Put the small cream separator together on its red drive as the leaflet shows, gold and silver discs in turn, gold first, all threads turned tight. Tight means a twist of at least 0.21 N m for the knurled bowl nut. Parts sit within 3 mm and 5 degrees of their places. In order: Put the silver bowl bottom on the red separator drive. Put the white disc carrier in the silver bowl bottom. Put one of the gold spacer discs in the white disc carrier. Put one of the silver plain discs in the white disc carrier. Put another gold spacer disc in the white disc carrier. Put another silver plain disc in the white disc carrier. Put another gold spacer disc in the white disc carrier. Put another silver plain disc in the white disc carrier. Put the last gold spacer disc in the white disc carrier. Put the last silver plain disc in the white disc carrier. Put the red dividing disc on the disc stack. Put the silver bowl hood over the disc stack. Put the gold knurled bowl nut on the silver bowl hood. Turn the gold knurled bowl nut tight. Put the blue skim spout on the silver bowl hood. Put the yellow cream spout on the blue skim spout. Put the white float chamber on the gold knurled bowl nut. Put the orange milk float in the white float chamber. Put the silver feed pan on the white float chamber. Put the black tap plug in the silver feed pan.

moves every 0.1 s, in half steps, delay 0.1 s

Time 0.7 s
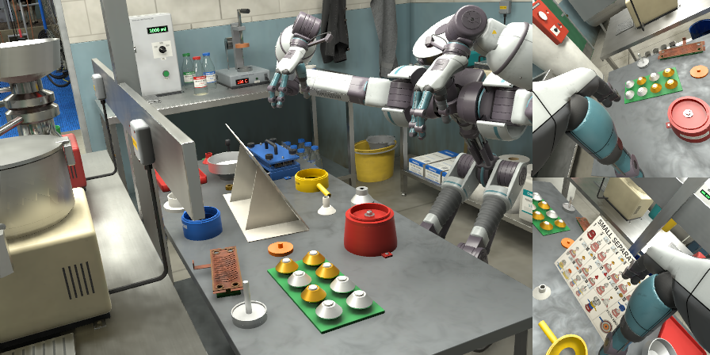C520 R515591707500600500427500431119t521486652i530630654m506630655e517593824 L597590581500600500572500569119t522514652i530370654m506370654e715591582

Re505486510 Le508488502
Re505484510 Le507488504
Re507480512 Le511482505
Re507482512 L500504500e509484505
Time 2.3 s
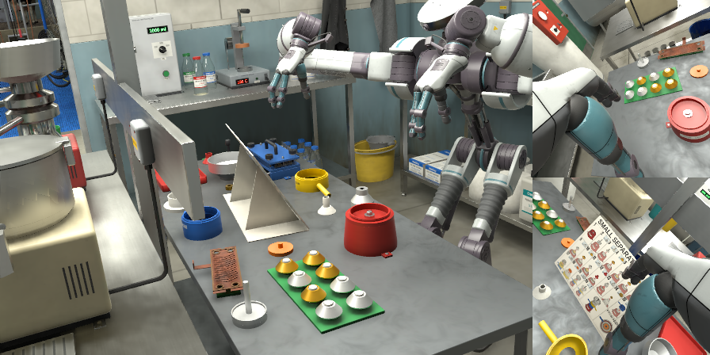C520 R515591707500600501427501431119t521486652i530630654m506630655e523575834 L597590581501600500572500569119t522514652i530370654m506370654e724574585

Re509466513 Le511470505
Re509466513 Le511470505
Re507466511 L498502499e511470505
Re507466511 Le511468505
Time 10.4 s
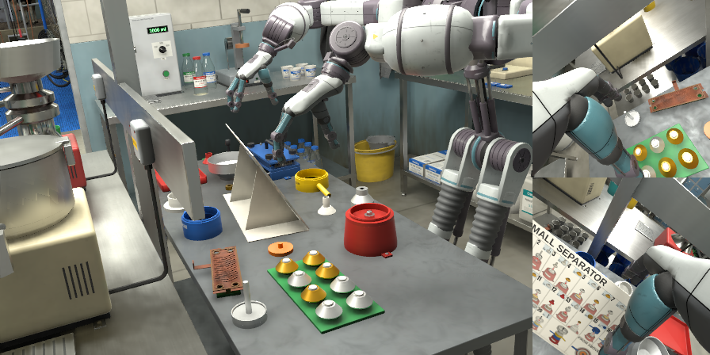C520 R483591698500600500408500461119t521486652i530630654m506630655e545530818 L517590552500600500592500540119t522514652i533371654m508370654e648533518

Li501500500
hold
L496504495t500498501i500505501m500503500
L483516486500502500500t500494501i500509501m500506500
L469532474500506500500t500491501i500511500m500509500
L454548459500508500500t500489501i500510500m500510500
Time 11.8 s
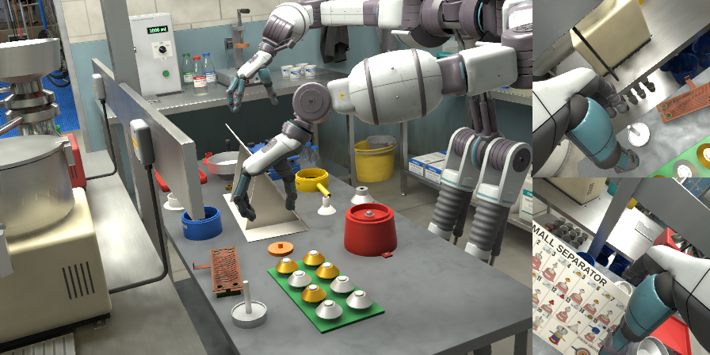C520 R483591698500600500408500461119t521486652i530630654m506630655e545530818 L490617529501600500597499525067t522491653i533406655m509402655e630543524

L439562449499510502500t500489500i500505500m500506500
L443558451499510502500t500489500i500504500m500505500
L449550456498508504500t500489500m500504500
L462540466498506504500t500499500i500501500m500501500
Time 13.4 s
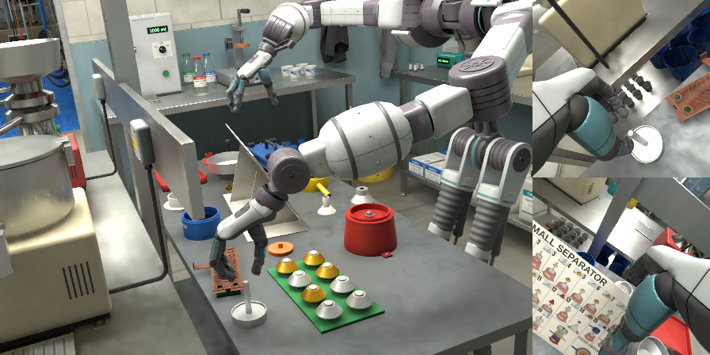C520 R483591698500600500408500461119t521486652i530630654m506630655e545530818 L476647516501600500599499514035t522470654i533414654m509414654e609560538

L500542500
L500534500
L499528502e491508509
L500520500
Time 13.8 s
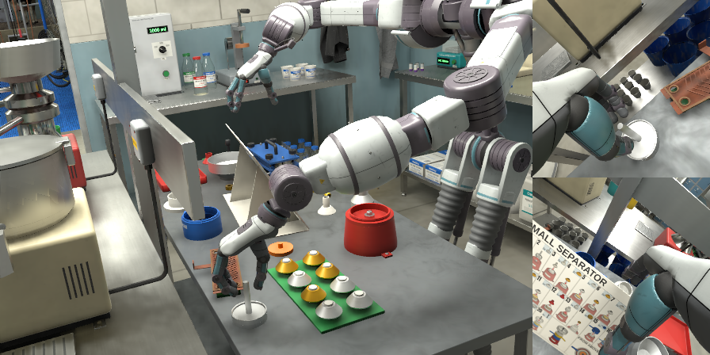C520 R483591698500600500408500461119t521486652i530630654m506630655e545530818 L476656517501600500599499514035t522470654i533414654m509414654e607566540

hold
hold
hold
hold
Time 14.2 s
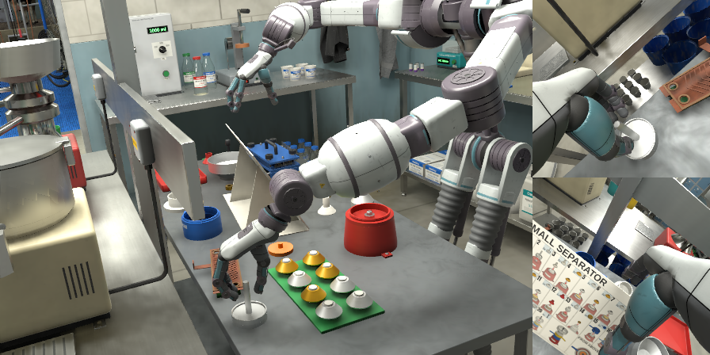C520 R483591698500600500408500461119t521486652i530630654m506630655e545530818 L476657517501600500599500514035t522470654i533414654m509414654e607566541

Lt500497499
L500500500500498500500t500494499i500503500m500504500
hold
L500500500500500500500i500504500m500504500
L500500500500502500500t500497500i500504500m500504500
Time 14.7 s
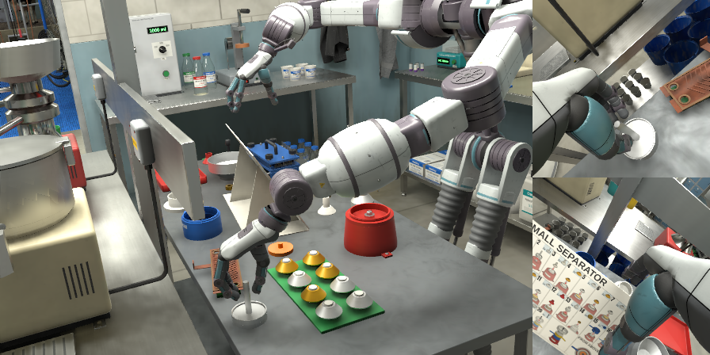C520 R483591698500600500408500461119t521486652i530630654m506630655e545530818 L476657517501600500599500515027t522465653i533417654m509417654e607566541

Lm500504500
Lt500498500i500504500m500504500
Lt499497500i500504500m500504500
Li500504500m500504500
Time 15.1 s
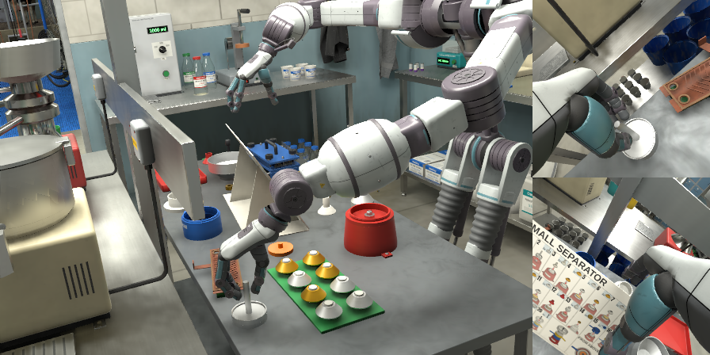C520 R483591698500600500408500461119t521486652i530630654m506630655e545530818 L476657517501600500599500514020t522462653i533422654m509422654e607566541

Lt500497500i500504500m500504500
Lt500497500i500504500m500505500
Lt500497500i500504500m500505500
Lt500501500i500504500m500505500
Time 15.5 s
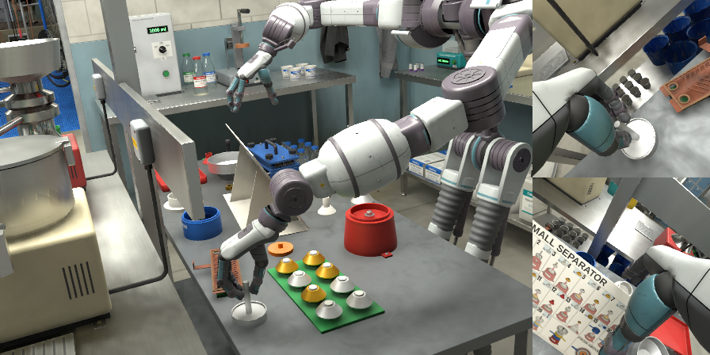C520 R483591698500600500408500461119t521486652i530630654m506630655e545530818 L476657517501600500599500514012t521459653i533427654m509427654e607566541

Lt500502500i500504500m500505500
Li500504500m500505500
Li500505500m500504500
Lt500499500i500501500m500500499
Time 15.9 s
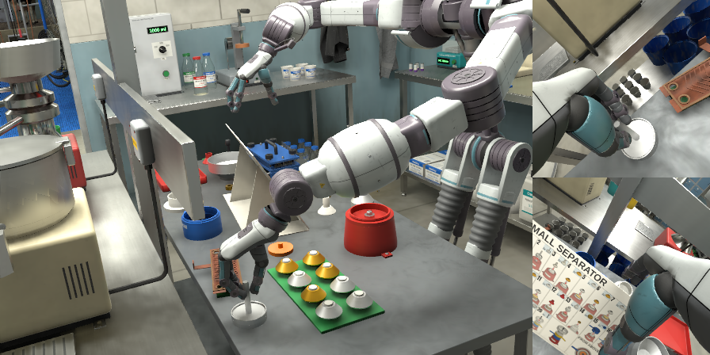C520 R483591698500600500408500461119t521486652i530630654m506630655e545530818 L476657517500600500599500514008t521461653i534431655m509434654e607566541

Lt501492498i499502498m500501498
Lt501486497i499504498m500504498
Lt501492498i499503499m500502499
Lt501496499m500501500
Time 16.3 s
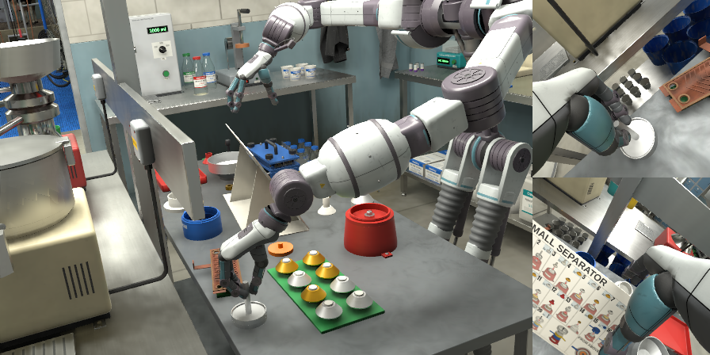C520 R483591698500600500408500461119t521486652i530630654m506630655e545530818 L476657517501600500599500514002t521456652i534431654m509436653e607566541

Lt501495499i499506498m500501500
Lt501493498m500502499
Lt501492498
L500484500t501490498i498507498m500503499
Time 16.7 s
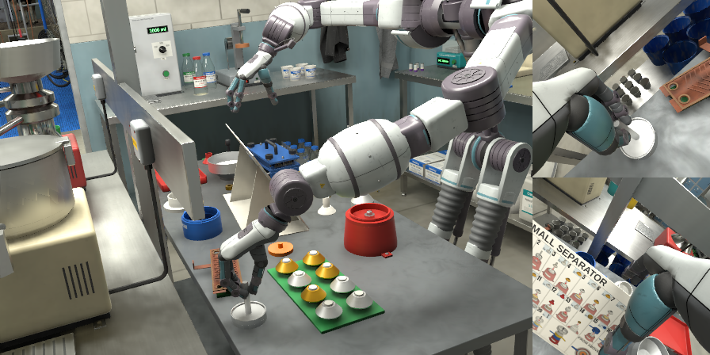C520 R483591698500600500408500461119t521486652i530630654m506630655e545530818 L476657517500600500599500514002t521457653i534432654m509436653e607566541

L500462500
L506436506t501490497i498508497
L516422516t502489496i498509496m499504498
L530428528500506500500t502487496i498510496
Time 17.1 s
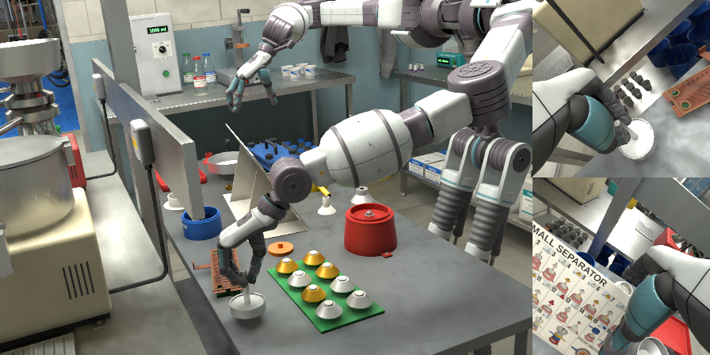C520 R483591698500600500408500461119t521486652i530630654m506630655e545530818 L476649517500600499599500514001t521456653i533432655m509437653e609563538

L543442539501514498500t503487496e552464462
L557460554501522498500t503486496i498511497m500504499e562470461
L570470568501526498500i498511496m500503499e571476461
L580476575503526499500e576482464
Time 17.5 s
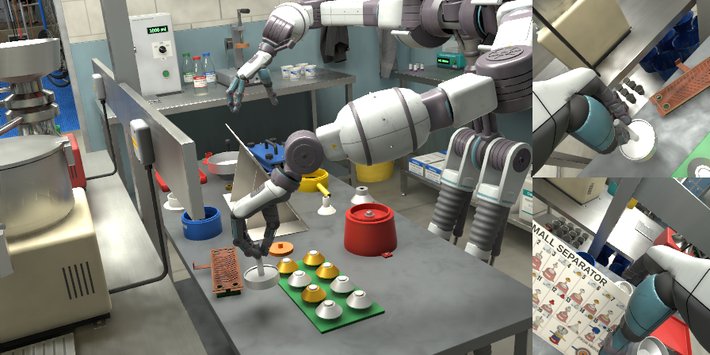C520 R483591698500600500408500461119t521486652i530630654m506630655e545530818 L486637527500600498600500503000t520455652i534431655m508440652e620555530

L582474576503526499500t503486496i497513495m500503499e574484469
L582474576503526499500e569484474
L581476578503526499500e564486478
L581476578502526496500e561486481
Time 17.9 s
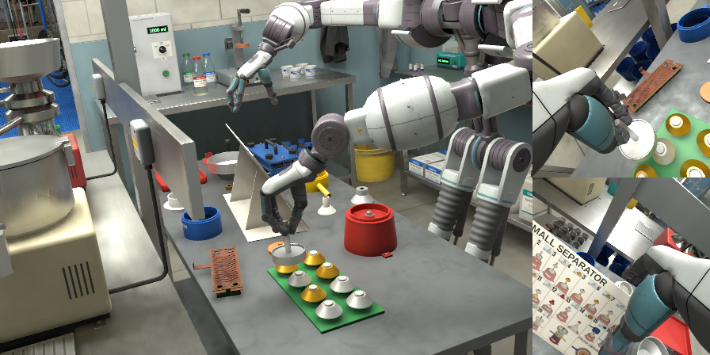C520 R483591698500600500408500461119t521486652i530630654m506630655e545530818 L503632542500600498599500485000t520455653i534432655m509440652e636551523

L581476578502526496500e557486483
L581476578504526497500e555488487
L581476578503526499500e554488488
L582476576501526498500e550488491
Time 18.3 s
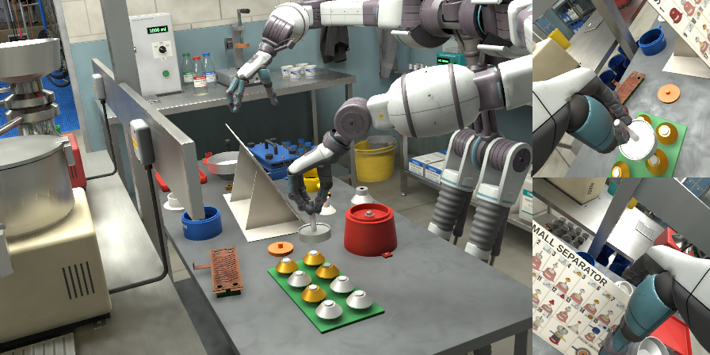C520 R483591698500600500408500461119t521486652i530630654m506630655e545530818 L520627558500600499594500467000t520455653i534432655m509440652e649548519

L582478579502526496500t505485496e546490491
L581476578504524497500e542488493
L581478578502526496500e541490495
L579474577501526498500e539490496
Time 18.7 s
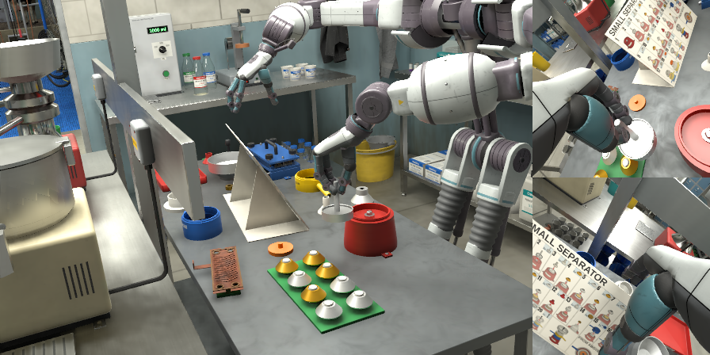C520 R483591698500600500408500461119t521486652i530630654m506630655e545530818 L537622574500600499587499451000t520455653i534432655m509440653e659546517

L581476578503526499500e536488497
L575490571502524496500
L564500562501520498500
L548520546501512498500
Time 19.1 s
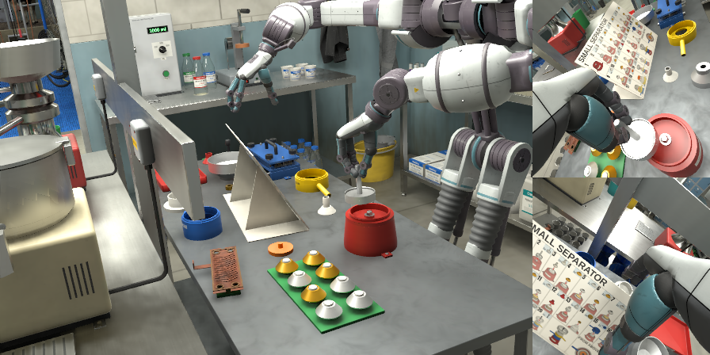C520 R483591698500600500408500461119t521486652i530630654m506630655e545530818 L552618590500600498577499436000t521454653i534432655m509440653e667544517

L531534531
L516526516
L507512508503502499500
hold
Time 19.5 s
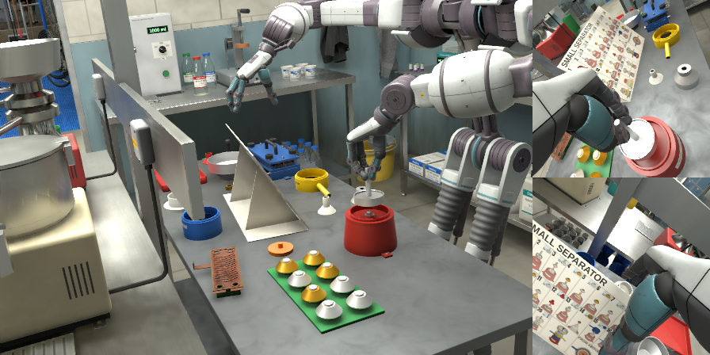C520 R483591698500600500408500461119t521486652i530630654m506630655e545530818 L558624595500600499575499434000t521454653i534432655m509440653e669546517

hold
L500500500
L499512497503500499500
L497524496505500498500
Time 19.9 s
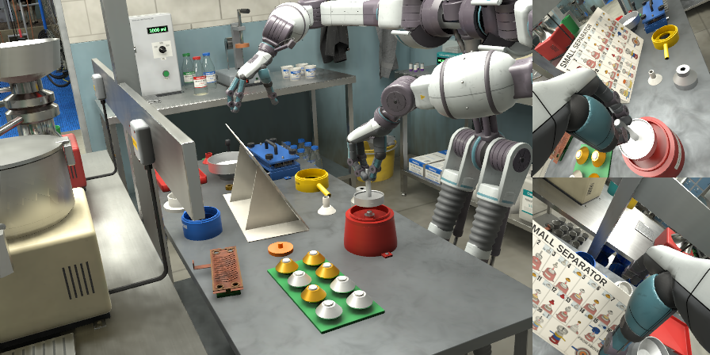C520 R483591698500600500408500461119t521486652i530630654m506630655e545530818 L559624596500600500574500433000t521454653i534432655m509440652e669546517

L497528496505500498500
L499522497504500500500
L500518500
L502518501t506486495i496514495m500502499
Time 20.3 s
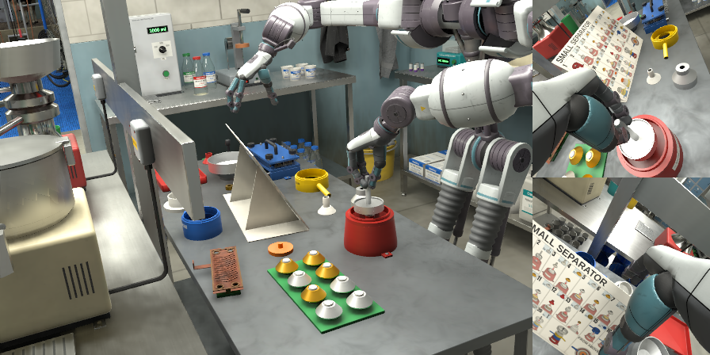C520 R483591698500600500408500461119t521486652i530630654m506630655e545530818 L558630595501600504574502433000t521454653i534432655m509440653e669548517

L499516502
L500514500
L500508500t505485495i497513495m499501499
hold
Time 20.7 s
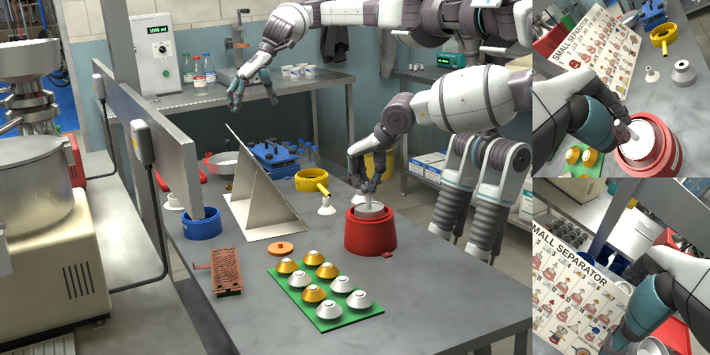C520 R483591698500600500408500461119t521486652i530630654m506630655e545530818 L558633595501600504574502433000t521455653i534431656m509441652e669550517

L500500500
Li497514494
hold
L500504500
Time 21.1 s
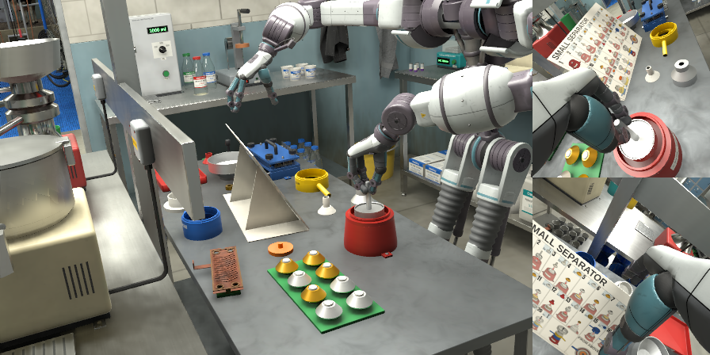C520 R483591698500600500408500461119t521486652i530630654m506630655e545530818 L558633595501600504574502433000t521455653i534432655m508441652e669550517

L500508500m501500501
hold
Li498512495
hold
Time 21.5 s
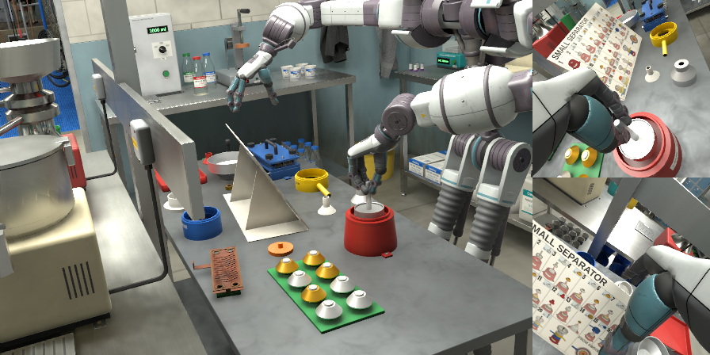C520 R483591698500600500408500461119t521486652i530630654m506630655e545530818 L558634595501600504574502433000t521455653i534432655m509441652e669550517

Li497514495
L498508499t503489497i497511496
Lt501496499i499504499
L500506500500498500500t500501500i500499500
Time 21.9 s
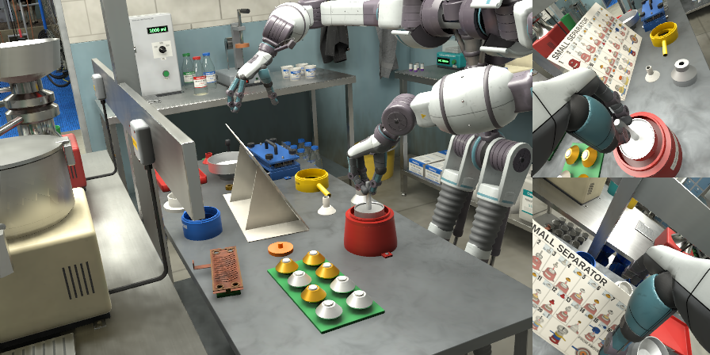C520 R483591698500600500408500461119t521486652i530630654m506630655e545530818 L558634595501600504574502433000t521455653i535432655m509441653e669550517

L500504500m500499500
L498502499500500500500t500501500i499499500m500498500
L498498499i499499499m500497500
L500494500t500502499i500497499m500495500
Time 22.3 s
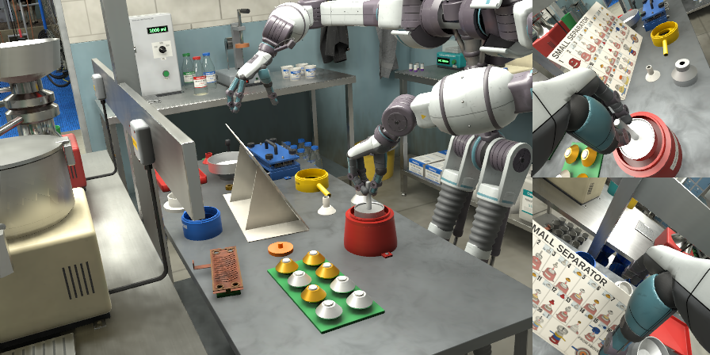C520 R483591698500600500408500461119t521486652i530630654m506630655e545530818 L558634595501600504575502434002t521457653i535430655m509440652e669550517

L502478501t500506499i500493499m500488501e501484498
L500460500t501511500i500489500m500482502
L502444496t500511500i499489500m500482501
L507436490i499492500m500487501
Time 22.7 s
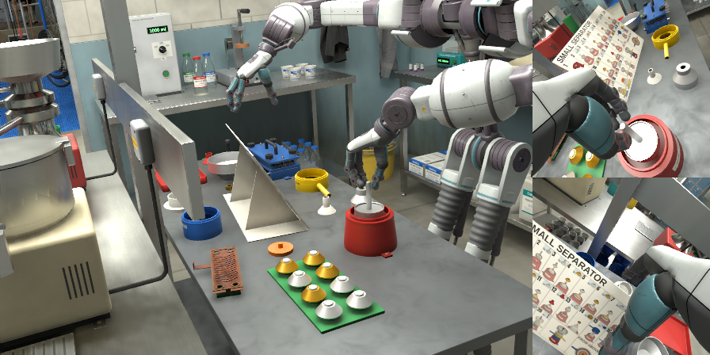C520 R483591698500600500408500461119t521486652i530630654m506630655e545530818 L558628595501600504575502434022t521465653i534421654m509425654e669548517

L525442463t500503500
L542456436498500499500t500500501
L556470419t500498500
L558476413t500498500
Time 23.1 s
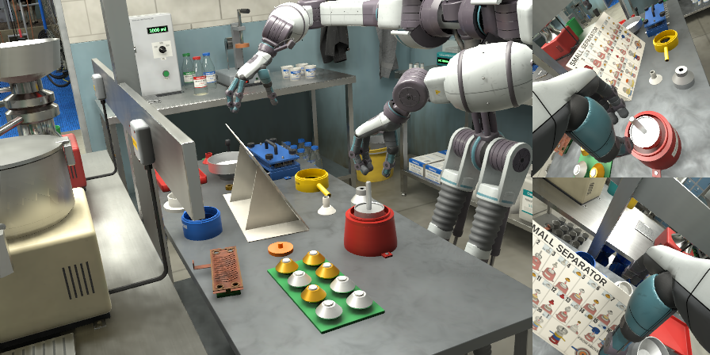C520 R483591698500600500408500461119t521486652i530630654m506630655e545530818 L564617586501600503575501433034t521470653i534415654m509416654e679543517

L558478411
L558480411498500499500
L558478411
L557478412498500499500
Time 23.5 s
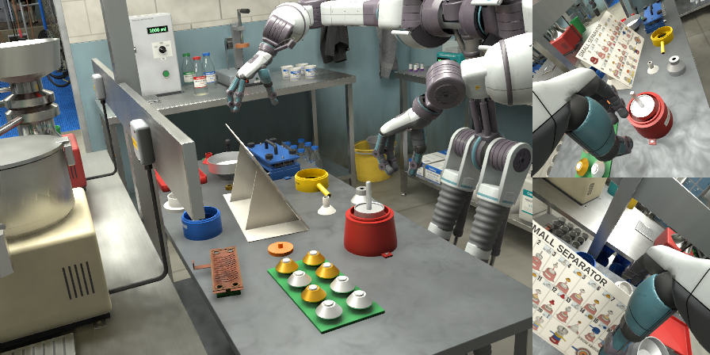C520 R483591698500600500408500461119t521486652i530630654m506630655e545530818 L577613567500600502575501433032t521468653i534415654m509416654e699538519

L557478412
L558480411498500499500
L558478411
L557478412498500499500e555488521
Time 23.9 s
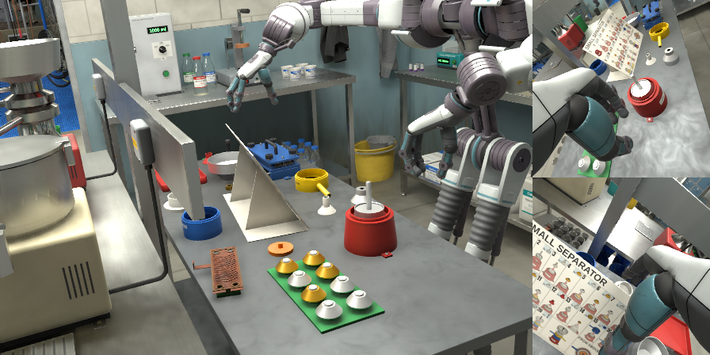C520 R483591698500600500408500461119t521486652i530630654m506630655e545530818 L589608549500600502575501433032t521468653i534415654m509416654e714534524

L556480414e552494521
L552480421498500499500
L541484438
L527492458498500499500
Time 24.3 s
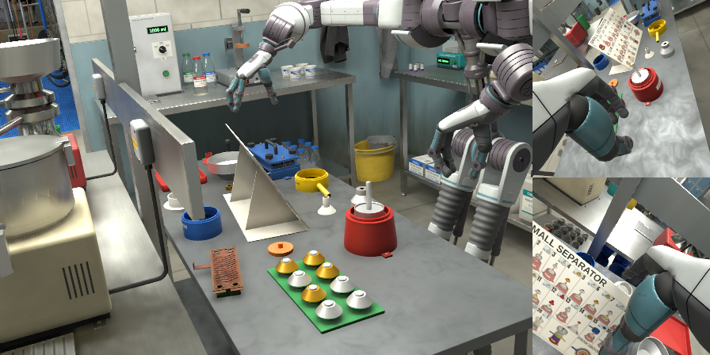C520 R483591698500600500408500461119t521486652i530630654m506630655e545530818 L600603531499600501575501433032t521468653i534415654m509416654e725532529

L511496479
hold
L500500500
hold
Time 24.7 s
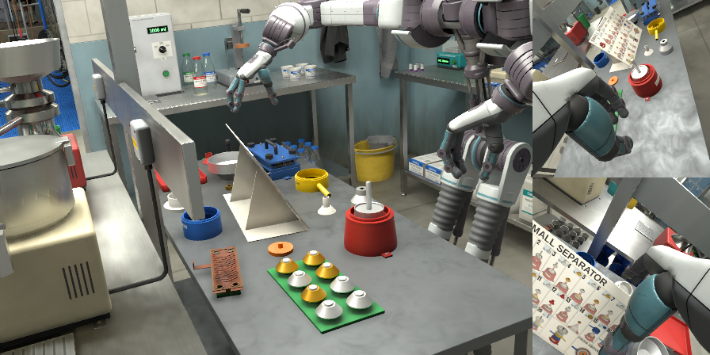C520 R483591698500600500408500461119t521486652i530630654m506630655e545530818 L603602527500600500575501433032t521468653i534415654m509416654e728531530

hold
R501500498 L500500500
R506502494496500498500
R511504488492500493500
R517504482489502492500
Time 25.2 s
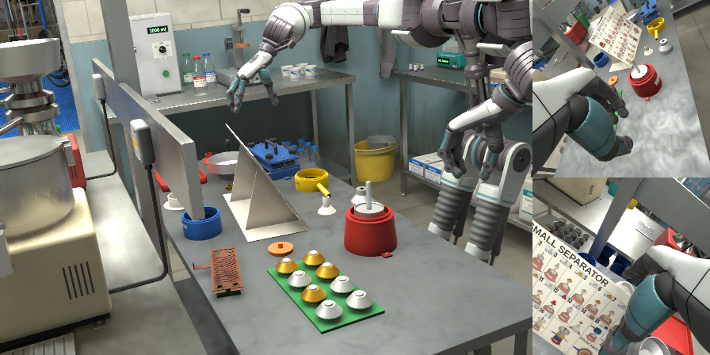C520 R484591697501600499408501461119t521486652i530630654m506630655e545530818 L603602527500600500575500433032t521468653i534415654m509416654e728531530

R522504476484504487500
R530504471479504484500
R535504465477504480500
R541502458473506478500
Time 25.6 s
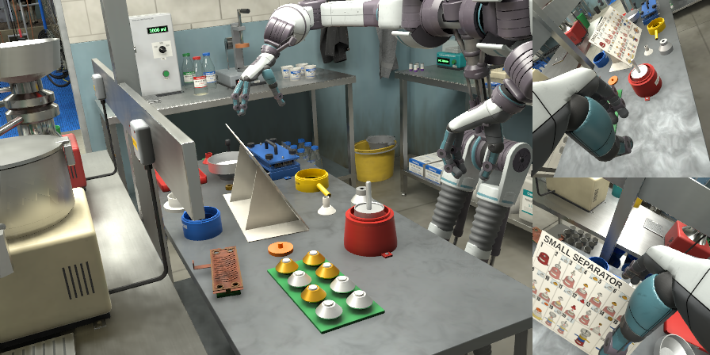C520 R490592691511598486407505462119t521486652i530630654m506630655e545531819 L603602527500600500575500433032t521468653i534415654m509416654e728531530

R544498453469508474500
R547494451466508470500
R552488446463510464500
R555480445460514460500e504504505
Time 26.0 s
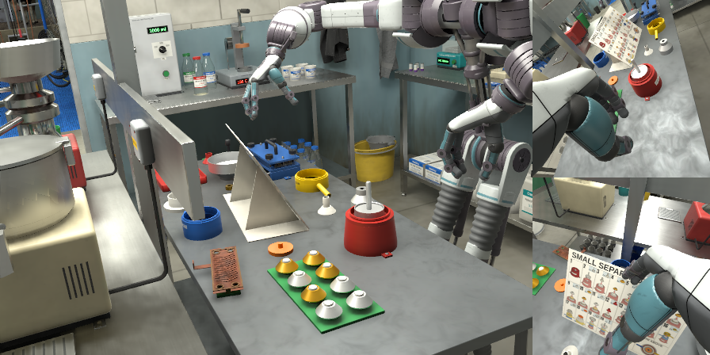C520 R500591680528589464407515465119t521486652i530630654m506630655e546533819 L603602527500600500575500433032t521468653i534415654m509416654e728531530

R555472445458516456500e506504506
R553462445455518453500e506508506
R547454446453522447500
R540446451452524442500
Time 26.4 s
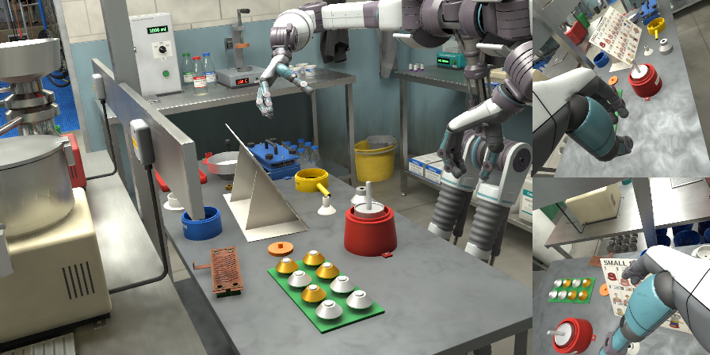C520 R512583667546561436411535469119t521486652i530630654m506630655e546534820 L603602527500600500575500433032t521468653i534415654m509416654e728531530

R530436457451528439500
R518432462451530435500
R506430472450532429500
R490430481449534427500
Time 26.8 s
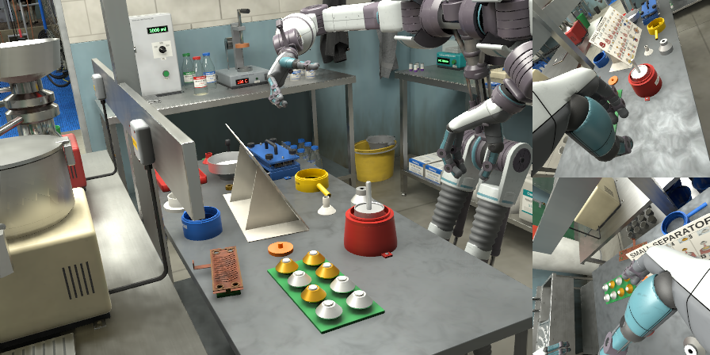C520 R518568657547513413427561469119t521486652i530630654m506630655e548537821 L603602527500600500575500433032t521468653i534415654m509416654e728531530

R475432491451536423500
R461438501451538419500
R447450514450542416500
R434466525451544414500
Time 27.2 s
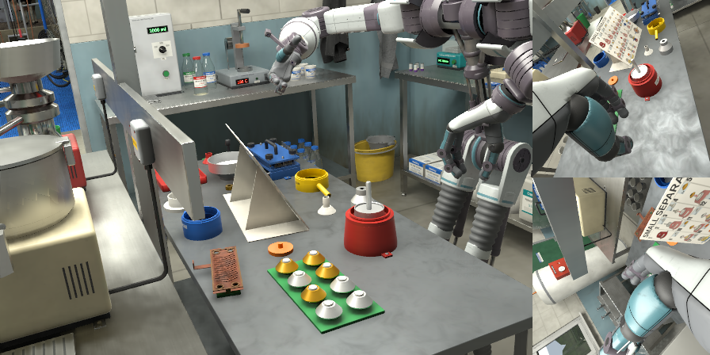C520 R510552656515462409459581459119t521486652i530630654m506630655e550540823 L603602527500600500575500433032t521468653i534415654m509416654e728531530

R425482537453544415500e510512507
R421502546454544413500
R420520555456544417500
R427532556459544421500
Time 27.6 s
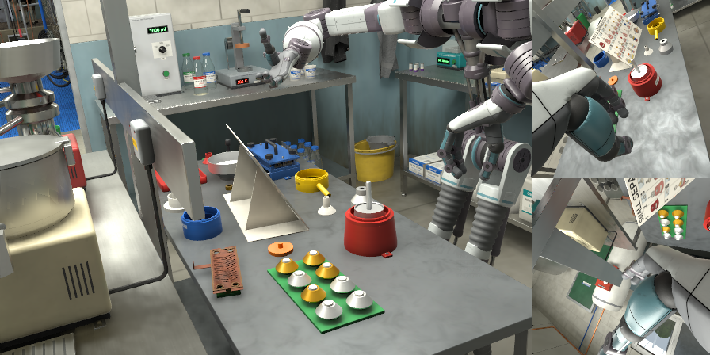C520 R492548665456443431494578438119t521486652i530630654m506630655e552542824 L603602527500600500575500433032t521468653i534415654m509416654e728531530

R433542552462544423500e499514497
R441548545465542426500e493518492
R450550537467540432500e487520486
R461550526471536436500e483520482
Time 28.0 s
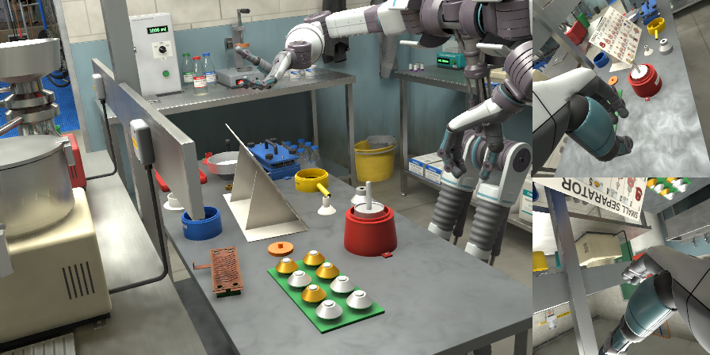C520 R476558677413465465510557419119t521486652i530630654m506630655e552545824 L603602527500600500575500433032t521468653i534415654m509416654e728531530

R470546518473532440500e482522479
R482546508476528444500e478524477
R490546501478526445500e478526474
R498544495480522444500e479528472
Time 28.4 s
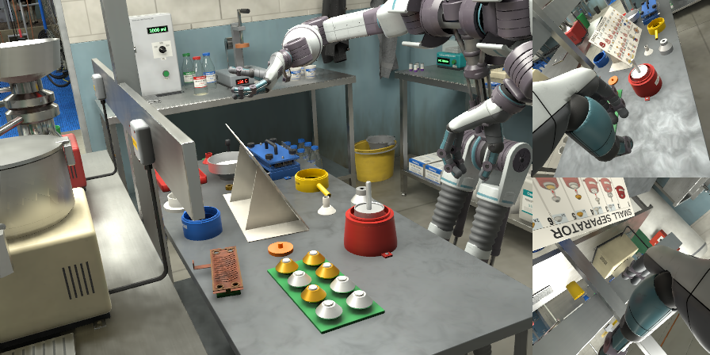C520 R470570682401502490510536407119t521486652i530630654m506630655e549549820 L603602527500600500575500433032t521468653i534415654m509416654e728531530

R507538492484520446500e480526473
R519544490486518447500e480528473
R527540488485518448500e482528474
R532536488487516448500e484528475
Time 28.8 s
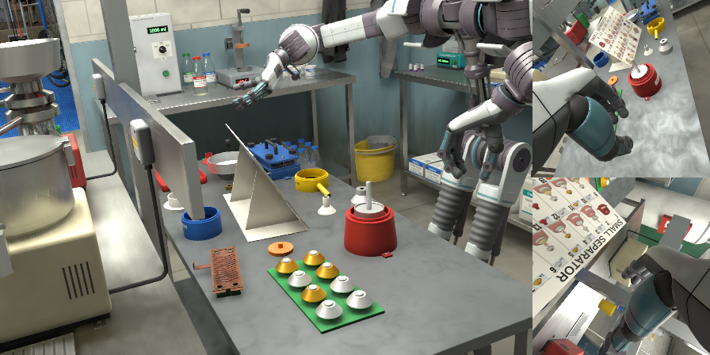C520 R473581681408540502507521402119t521486652i530630654m506630655e544555815 L603602527500600500575500433032t521468653i534415654m509416654e727531530

R539534487489514449500e486528476
R544532485491512450500e487528477
R550524484492510452500e489528478
R552518485494506453500e493526480
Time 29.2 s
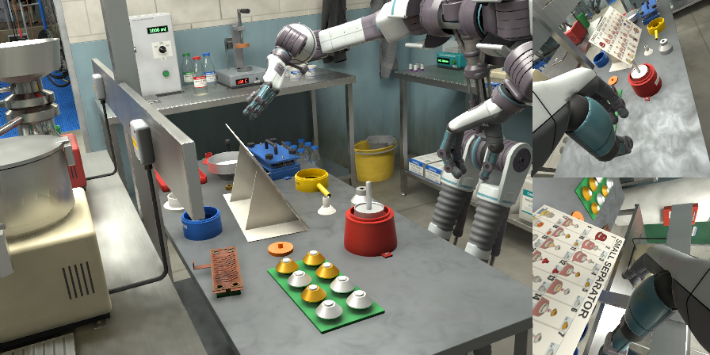C520 R482589678429570505503511401119t521486652i530630654m506630655e542561810 L603602527500600500575500433032t521468653i534415654m509416654e728531530

R553516486493506455500e493526480
R554510488493504458500e494524481
R554508488497502460500e493526483
R550500491497502464500e495522484
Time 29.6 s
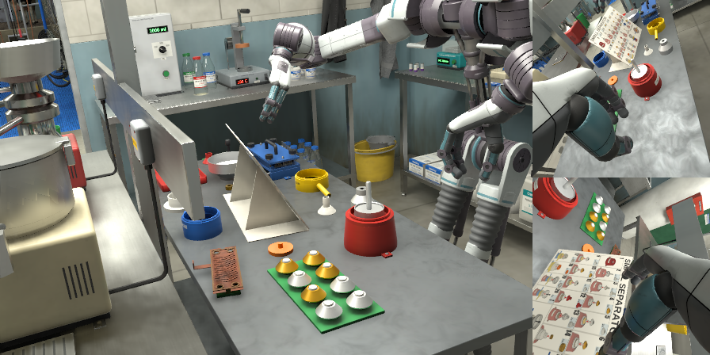C520 R495593675455589503503505400119t521486652i530630654m506630655e540567806 L603602527500600500575500433032t521468653i534415654m509416654e727531530

R549498493496500466500e497520485
R547496494498500467500e497520485
R543492496498498470500e497518485
R539490496498498474500e498516487
